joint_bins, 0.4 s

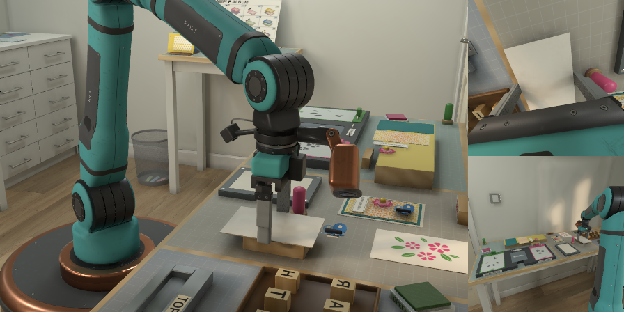R joints -19 10 101 0 69 -33, 704 219 41, 0 0 -100, -79 62 0, 105. Base. Camera 1437 -98 422, -90 30 -32, 32 95 0

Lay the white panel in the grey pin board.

126 124 120 128 140 130 240 128 128 128
